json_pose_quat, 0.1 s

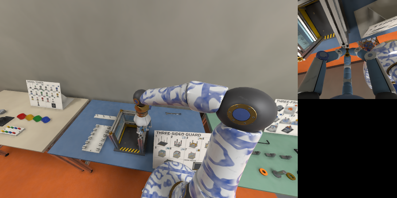R 330 252 310, -5 1 -100, -72 -69 3, 8, tips 0 -12 146, 10 6 146, -10 6 146. Base. Camera 22 165 853, 73 12 -67, 16 -99 0
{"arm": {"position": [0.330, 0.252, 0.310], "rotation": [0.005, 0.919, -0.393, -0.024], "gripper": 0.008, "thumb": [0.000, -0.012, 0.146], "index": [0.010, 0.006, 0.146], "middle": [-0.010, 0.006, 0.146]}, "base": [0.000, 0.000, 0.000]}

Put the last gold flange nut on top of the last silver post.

{"arm": {"position": [0.318, 0.266, 0.287], "rotation": [0.004, 0.935, -0.353, -0.029], "gripper": 0.000, "thumb": [0.000, -0.001, 0.140], "index": [-0.008, -0.002, 0.135], "middle": [0.004, -0.003, 0.137]}}
